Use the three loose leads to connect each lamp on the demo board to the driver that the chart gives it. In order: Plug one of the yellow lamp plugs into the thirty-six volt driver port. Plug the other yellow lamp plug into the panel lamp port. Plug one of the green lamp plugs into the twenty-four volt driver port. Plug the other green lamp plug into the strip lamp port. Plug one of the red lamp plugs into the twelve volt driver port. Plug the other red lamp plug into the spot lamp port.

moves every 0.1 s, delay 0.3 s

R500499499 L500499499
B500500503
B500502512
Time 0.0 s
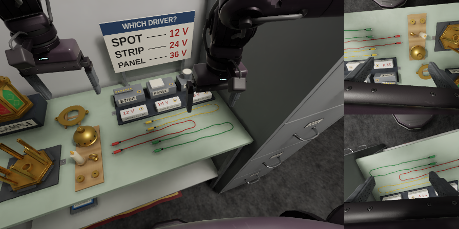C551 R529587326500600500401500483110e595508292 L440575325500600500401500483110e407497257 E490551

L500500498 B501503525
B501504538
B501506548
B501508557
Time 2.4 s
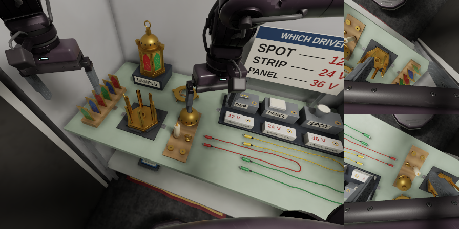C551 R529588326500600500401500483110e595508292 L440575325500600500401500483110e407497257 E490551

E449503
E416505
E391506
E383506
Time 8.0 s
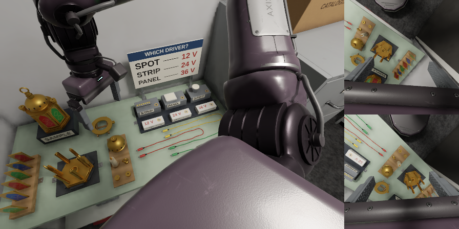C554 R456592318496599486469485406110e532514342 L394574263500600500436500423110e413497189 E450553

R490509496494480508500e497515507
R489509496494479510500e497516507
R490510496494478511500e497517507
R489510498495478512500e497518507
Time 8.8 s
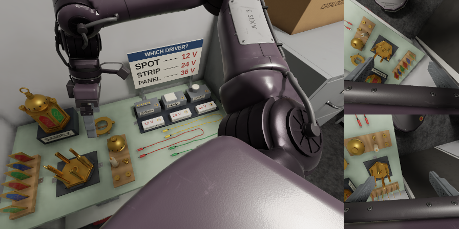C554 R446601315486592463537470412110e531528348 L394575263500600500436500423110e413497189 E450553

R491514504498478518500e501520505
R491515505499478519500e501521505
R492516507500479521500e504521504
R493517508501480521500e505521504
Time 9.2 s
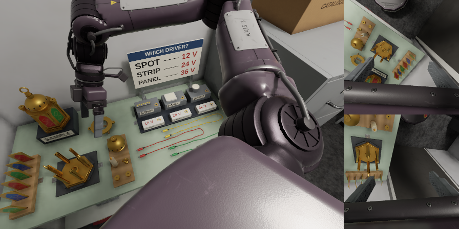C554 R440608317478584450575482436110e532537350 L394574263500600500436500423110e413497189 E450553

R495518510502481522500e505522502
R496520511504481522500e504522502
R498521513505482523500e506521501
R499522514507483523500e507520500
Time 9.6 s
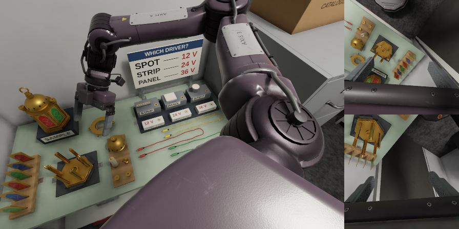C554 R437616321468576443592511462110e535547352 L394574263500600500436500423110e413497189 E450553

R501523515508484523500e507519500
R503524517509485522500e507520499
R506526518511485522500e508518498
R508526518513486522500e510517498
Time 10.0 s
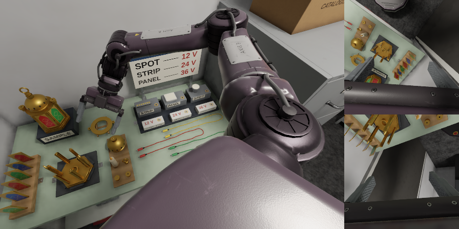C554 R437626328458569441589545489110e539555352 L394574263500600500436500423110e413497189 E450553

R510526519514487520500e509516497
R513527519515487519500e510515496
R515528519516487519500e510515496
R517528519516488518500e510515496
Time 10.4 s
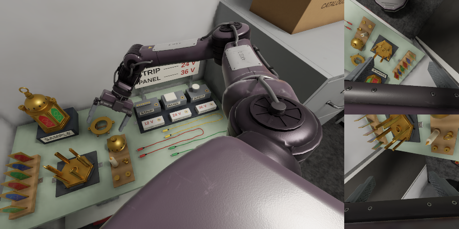C554 R440638337449565444569570518110e544563351 L394574263500600500436500423110e413497189 E450553

R518527520517489516500e508511497
R520527519518489515500e509511496
R522527519519489514500e510510496
R524526518519489512500e509509496
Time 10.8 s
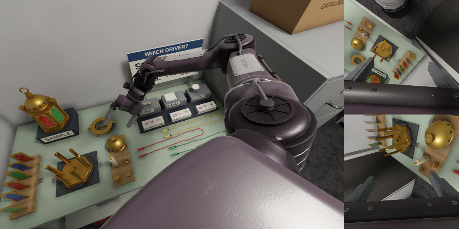C554 R448651346441564450544577547110e549568349 L394574263500600500436500423110e413497189 E450553

R525524518518489511500e508509496
R526523516518489510500e508508496
R526523515518489509500e507507496
R526521515518489508500e508506495
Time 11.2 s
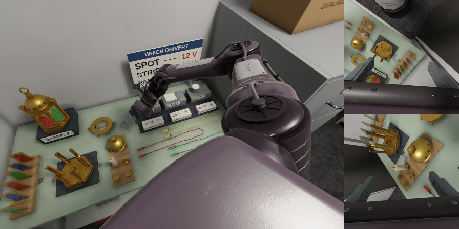C554 R457661354438565457523568570110e555572347 L394574263500600500436500423110e413497189 E450553

R527520513518490507500e508505497
R526518513517490506500e507504496
R526516512516490504500e506504496
R525514511515491504500e506504497
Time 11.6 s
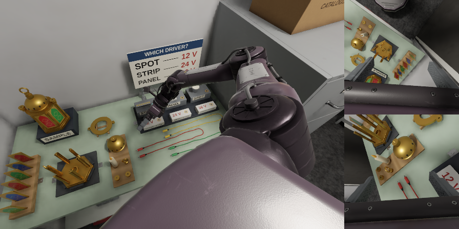C554 R470672362436569466500544590110e559574344 L394574263500600500436500423110e413497189 E450553

R523513509514491503500e505503497
R522512508513492502500e504503498
R521510508511492502500e503502497
R519508507510493502500e503502498
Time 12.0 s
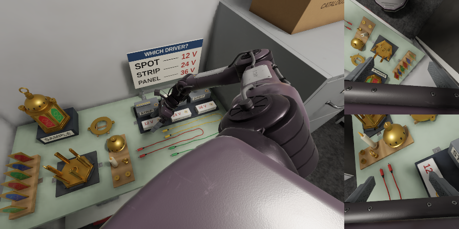C554 R481679367436572472484523596110e563575343 L394574263500600500436500423110e413497189 E450553

R517507506509494501500e503502497
R516507504508495501500
R512504503507495501500
R510503502506496500500
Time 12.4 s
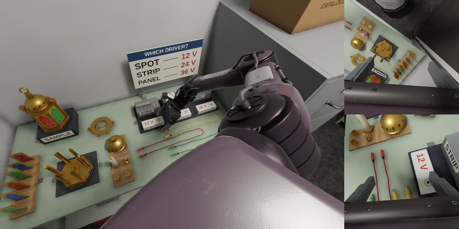C554 R489683371437574477474508596110e565575342 L394574263500600500436500423110e413497189 E450553

R507502502504497500500
R505501500502498500500
R503500499
hold
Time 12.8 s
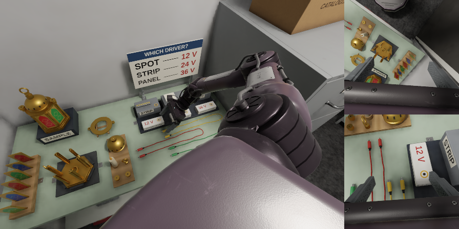C554 R492685372438575479469501595110e566575341 L394574263500600500436500423110e412497189 E450553

hold
hold
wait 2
R500498497
hold
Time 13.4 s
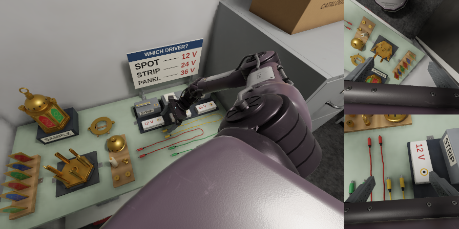C554 R493685372438575479468501595110e566575341 L394574263500600500436500423110e412497189 E450553

hold
R500500498501500500460
R500502498501500500460
R500505498500499500460
R500508497500498500500
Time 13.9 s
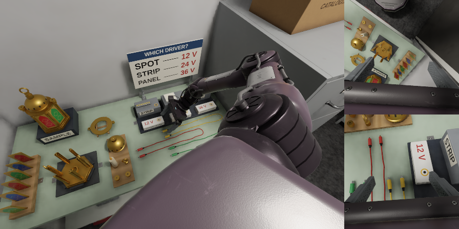C554 R493685372438576479468500595110e567575341 L394574263500600500436500423110e412497189 E450553

R500510498500498500460
R500511498500498500460
R500511498501499500460
R500511498501499500465
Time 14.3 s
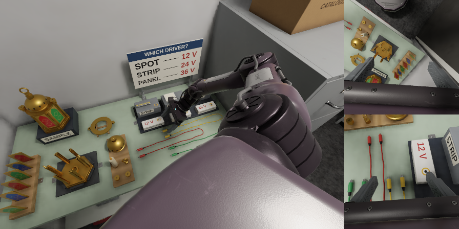C554 R493689372439576478466500594077e564577341 L394574263500600500436500423110e412497189 E450553

R501512498
R500511498500499500500
R500511498
R500511499
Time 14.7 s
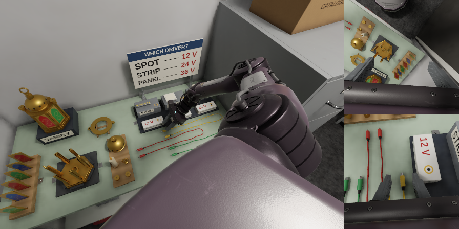C554 R493694372439576477464500593028e561581341 L394574263500600500436500423110e412497189 E450553

R500512498
R500511499
R501509499
R501508498
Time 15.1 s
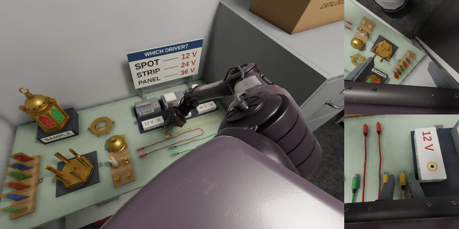C554 R493700371439576476464500593028e557586340 L394574263500600500436500423110e413497189 E450553

R500505498
R500502498
R501500499
hold
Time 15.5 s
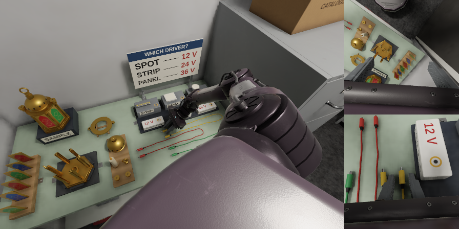C554 R493704371439576476464500593028e554589339 L394574263500600500436500423110e412497189 E450553

hold
R501500499500500500472
hold
hold
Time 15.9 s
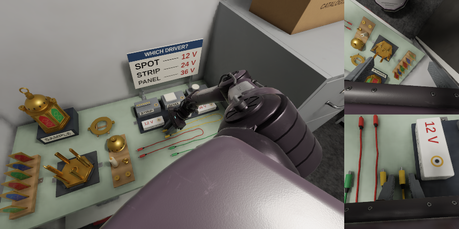C554 R493704372439575476464500593028e554589339 L394574263500600500436500423110e413497189 E450553

hold
hold
hold
hold
hold
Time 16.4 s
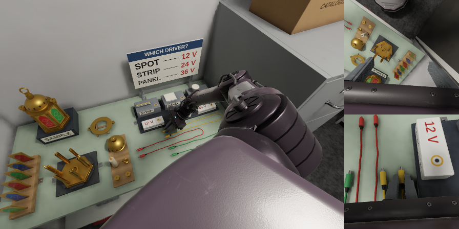C554 R493704372439575476464500593011e554589339 L394574263500600500436500423110e412497189 E450553

R500493499
R500483499
R500467499
R500453498
R503443500501500500500
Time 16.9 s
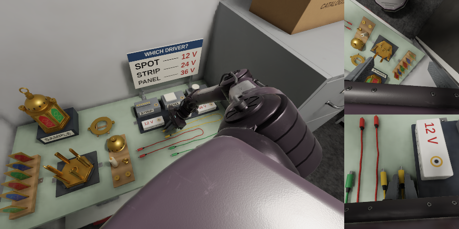C554 R493699371439576476464500593011e556587340 L394574263500600500436500423110e413497189 E450553

R507441502502499498500
R518450509507498493500
R530462517513498489500
R538478522517497484500
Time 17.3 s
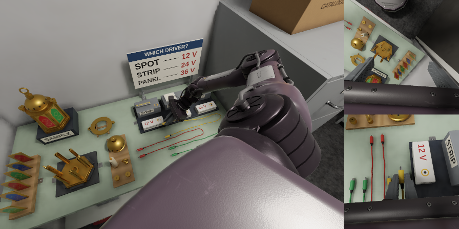C554 R496676373441578479463498593011e569569341 L394574263500600500436500423110e412497189 E450553

R541491524519496480500
R541497525520495478500
R542499525520495477500
R542499525519495476500
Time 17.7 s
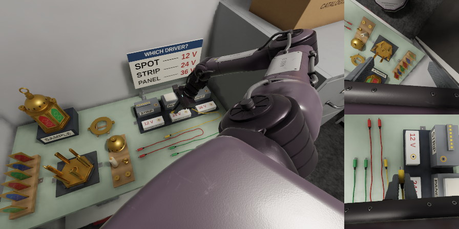C554 R512668383464593500456484588011e578558338 L394574263500600500436500423110e412497189 E450553

R542499524518495475500
R542499525517495474500
R542500525516495474500
R542500525515496474500
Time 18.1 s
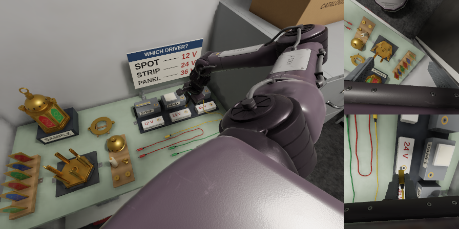C554 R531667395498597525442479579011e579556338 L394574263500600500436500423110e412497189 E450553

R541501523514497474500
R534504519511497477500e480512511
R527506515508498482500e478508512
R524504516507498484500e478508511
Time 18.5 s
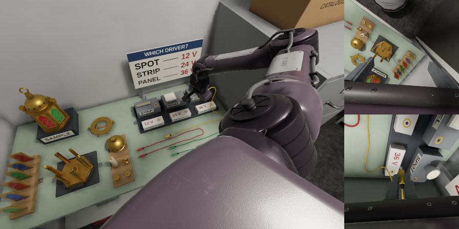C554 R549668406531584545431488571011e576560339 L394574263500600500436500423110e412497189 E450553

R524514514506499485500e475516510
R523528512505499488500e467524510
R517534508504499492500
R507530504502499496500
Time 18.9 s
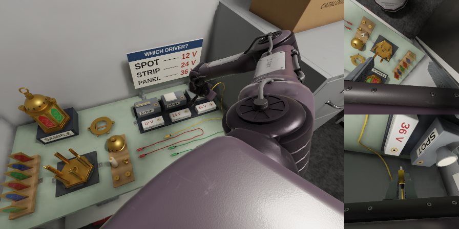C554 R560673413549569553428498569011e567564344 L394574263500600500436500423110e412497189 E450553

R502522499e478518502
R501512497
R500505498
hold
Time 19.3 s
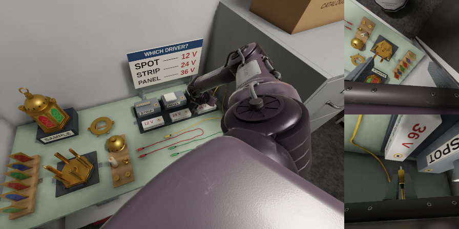C554 R563685415552565556427501568011e556573345 L394574263500600500436500423110e413497188 E450553

hold
hold
R501500497
R502502495
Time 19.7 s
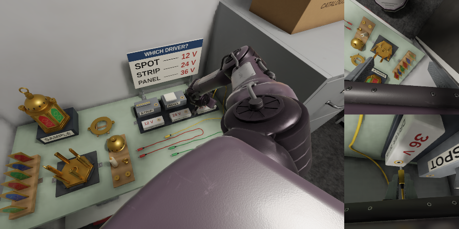C554 R563686415552565555427500568011e554574346 L394574263500600500436500423110e412497189 E450553

R502504495
R500507497
R499507498
R499506498
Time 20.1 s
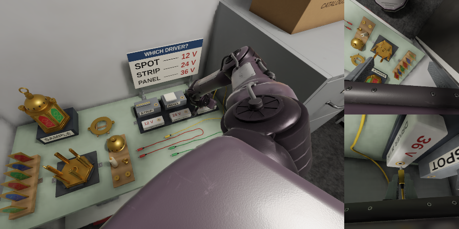C554 R564688414552565555427500568011e554575345 L394574263500600500436500423110e412497189 E450553

R500508498
R499509498
R499510498499500501500e488507500
R500510498e489505500
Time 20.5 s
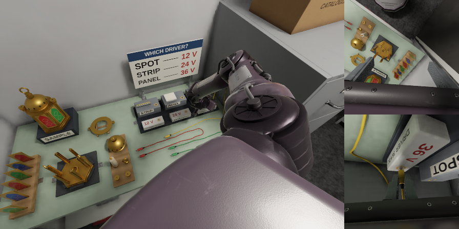C553 R564690415552564556427500568011e552578346 L394574263500600500436500423110e413497190 E450553

R499507498e493504500
hold
R500504498
R500502498
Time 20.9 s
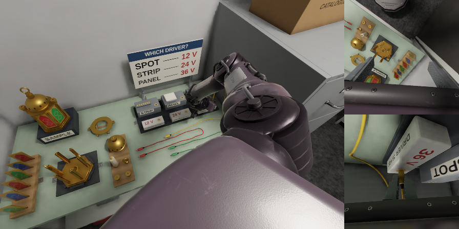C553 R564691415553563557427500568011e549579346 L394575263500600500436500423110e413497190 E450553

R500500498
R501498499
hold
hold
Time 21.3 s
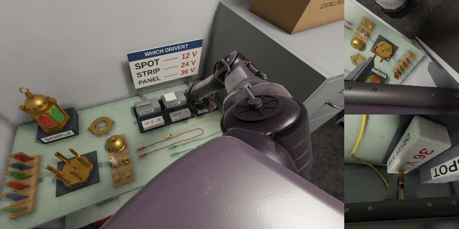C554 R563691414552564556427500568011e550578346 L394574263500600500436500423110e413497189 E450553

R500498498500500500518
hold
hold
hold
hold
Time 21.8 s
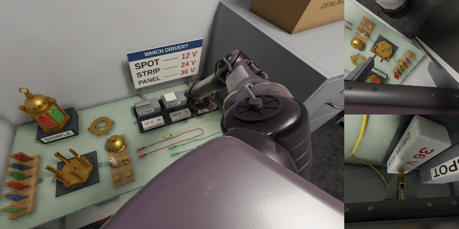C554 R563691414552565555427500568011e550577345 L394574263500600500436500423110e413497188 E450553

hold
R501498499
hold
hold
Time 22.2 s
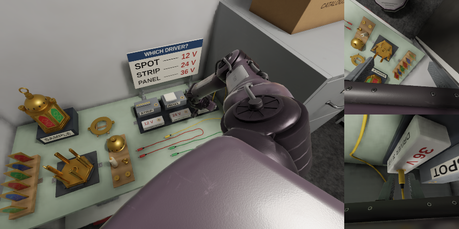C554 R563691414552565555427500568029e550577346 L394574263500600500436500423110e413497189 E450553

hold
R496493494
R492486490
R489472487
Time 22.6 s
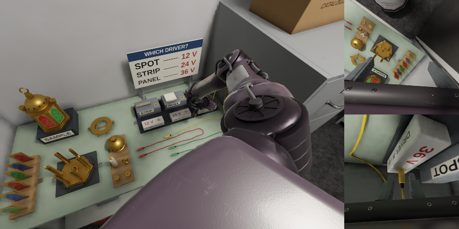C554 R563690413552565555427500568029e551577346 L394574263500600500436500423110e412497188 E450553

R488459485
R491447489
R495440493
R490441491498501505500
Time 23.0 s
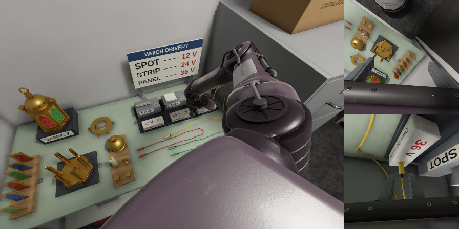C554 R559679409551565555427500568029e558568346 L394574263500600500436500423110e413497188 E450553

R481449485495501510500
R472465478491502517500
R464481473487502523500
R461492470485503525500
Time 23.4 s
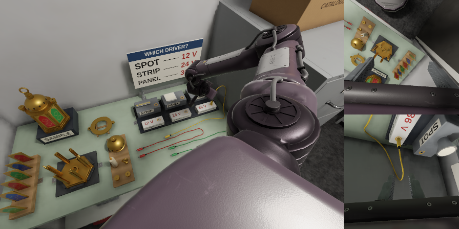C554 R553655404546571553427497568029e574557341 L394574263500600500436500423110e412497189 E450553

R460498470484504526500
R459499470483504527500
R459499469482504526500
R459500469481504526500
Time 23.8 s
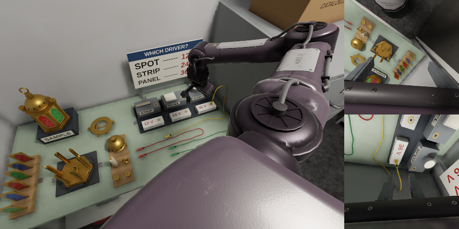C554 R537650393518592534434486573029e583553335 L394574263500600500436500423110e412497189 E450553

R460499469480504525500
R460499469479504524500
R459501469478504524500
R460506469478504523500
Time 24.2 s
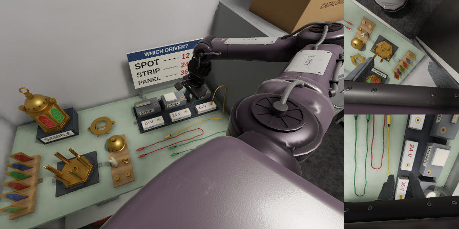C554 R517650378478598503446485583029e586553333 L394574263500600500436500423110e412497189 E450553

R462513471479503521500
R470530477483502516500
R479546484488501511500
R489557490493501507500e462519522
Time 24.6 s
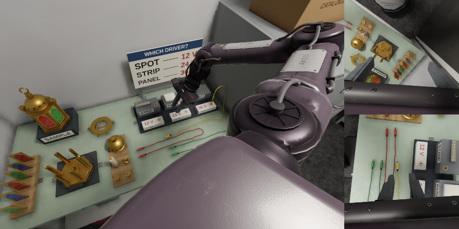C554 R500655366449582476453496588029e582554335 L394574263500600500436500423110e412497189 E450553

R497560495
R500557499
R502552498
R501537498
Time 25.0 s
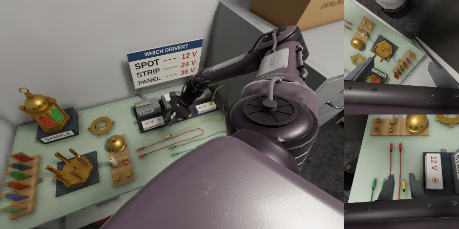C554 R496680363442576469454501589029e568562344 L394574263500600500436500423110e413497189 E450553

R501523498
R501511498
hold
hold
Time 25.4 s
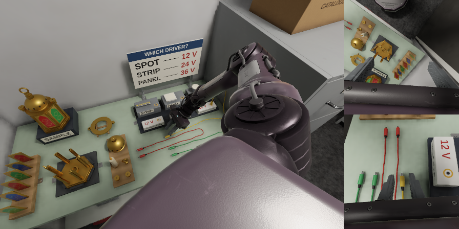C554 R497695362442575469454501589029e558573345 L394574263500600500436500423110e413497188 E450553

R500500500500500500489
R499502501
R499504501501502500500
R499506501501503500500
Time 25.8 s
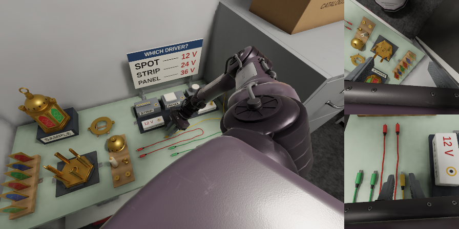C554 R497695363442575469454501589029e557574345 L394574263500600500436500423110e412497189 E450553

R499508499
R500509498
R500509499
R500510499
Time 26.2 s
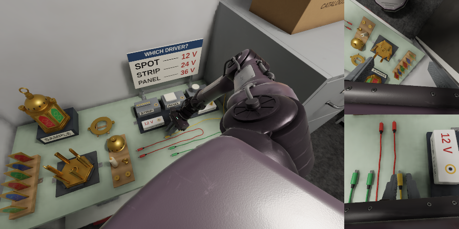C554 R496699363441576471456500590018e556577344 L394574263500600500436500423110e412497189 E450553

R500509499
R500507499
R500504499
R500502498
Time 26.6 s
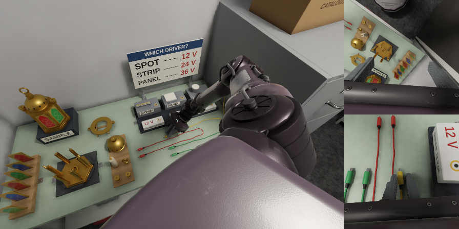C554 R496703363441576471456500590018e554581343 L394574263500600500436500423110e413497189 E450553

hold
hold
hold
R500501499500500500482
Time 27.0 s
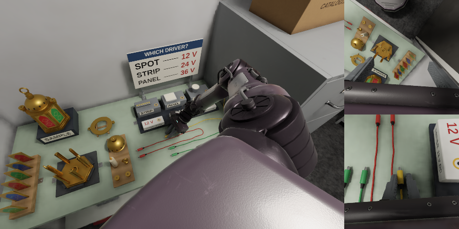C554 R496704364441575471456500590018e553583343 L394574263500600500436500423110e412497189 E450553

hold
hold
hold
hold
hold
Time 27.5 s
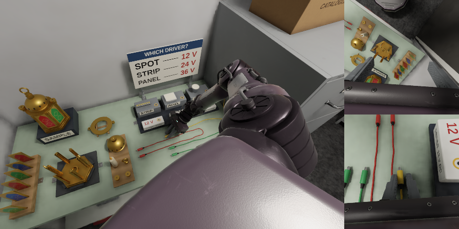C553 R496704364441575471456500590012e553583343 L394574263500600500436500423110e412497189 E450553

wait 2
R500493498
R500484500502500499500
R502470505506500496500
R504460509510499492500
